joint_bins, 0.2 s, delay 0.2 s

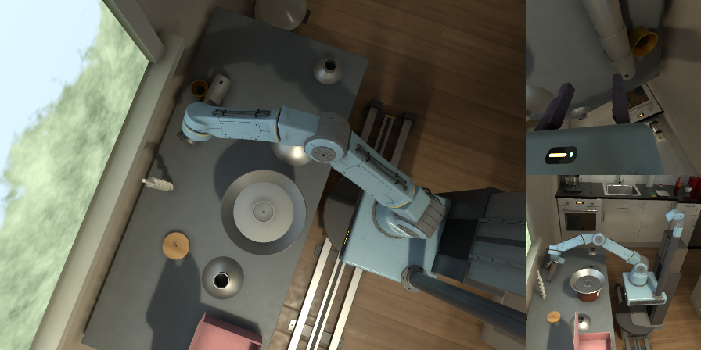R joints 15 55 31 58 -76 81 104, 756 -94 886, 18 -38 -91, 93 -23 28, 58. Torso joints 411. Base. Camera 492 143 1950, 3 -10 -99, -94 -33 0

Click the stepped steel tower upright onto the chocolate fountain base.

127 136 127 118 128 126 121 206 128 128 128 128
